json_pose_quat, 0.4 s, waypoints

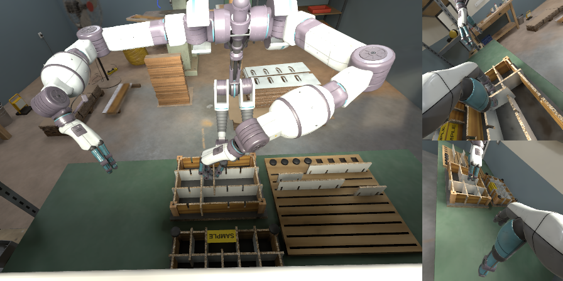R 624 -576 187, 0 0 -100, 66 75 0, 119, tips 21 -14 152, 30 130 154, 6 130 155. L 665 -148 112, 3 -6 -100, 2 100 -6, 1, tips 21 -47 153, 30 -69 154, 6 -69 154. Base. Camera 1139 -123 772, -70 -4 -71, 1 100 -6
{"right": {"position": [0.624, -0.576, 0.187], "rotation": [0.001, 0.353, 0.935, -0.002], "gripper": 0.119, "thumb": [0.021, -0.014, 0.152], "index": [0.030, 0.130, 0.154], "middle": [0.006, 0.130, 0.155]}, "left": {"position": [0.665, -0.148, 0.112], "rotation": [0.015, 0.010, 0.999, -0.030], "gripper": 0.001, "thumb": [0.021, -0.047, 0.153], "index": [0.030, -0.069, 0.154], "middle": [0.006, -0.069, 0.154]}, "base": [0.000, 0.000, 0.000]}

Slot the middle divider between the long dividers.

{"right": {"position": [0.624, -0.575, 0.186]}, "left": {"position": [0.665, -0.148, 0.095], "gripper": 0.000, "thumb": [0.023, -0.060, 0.149], "index": [0.030, -0.062, 0.152], "middle": [0.006, -0.064, 0.152]}}
